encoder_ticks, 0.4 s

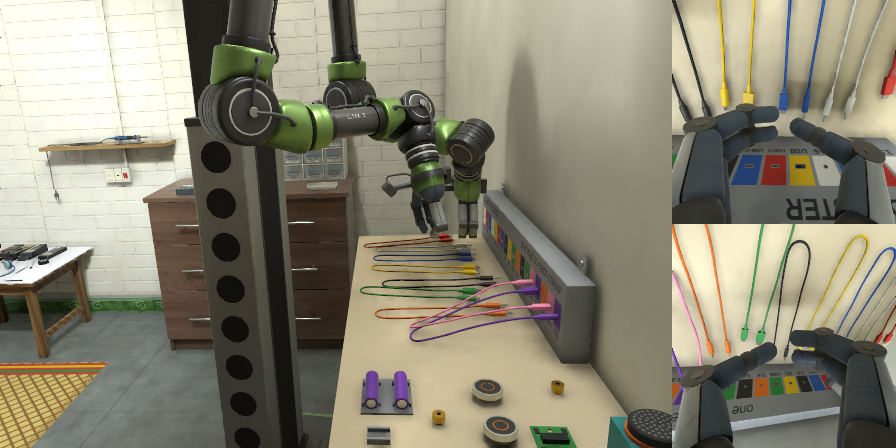R joints -44 -22 113 -31 -95 -65, 295 -72 919, 8 21 -97, -37 91 17, 13, tips 0 -16 130, 12 14 130, -12 14 131. L joints -33 -4 87 -33 -105 -57, 367 105 860, 0 0 -100, -4 100 0, 10, tips 0 14 130, 12 -13 131, -12 -13 131. Torso joints 801. Base. Camera 321 -1067 1225, -21 94 -27, 98 20 -5
1544,1798,3330,1697,962,1304,13,0,-16,130,12,14,130,-12,14,131,1674,1998,3035,1671,849,1401,10,0,14,130,12,-13,131,-12,-13,131,801,0,0,2048

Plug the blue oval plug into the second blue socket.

1544,1798,3330,1697,962,1304,13,0,-16,130,12,14,130,-12,14,131,1673,2007,3019,1675,846,1415,10,0,14,130,12,-14,131,-12,-13,131,801,0,0,2048
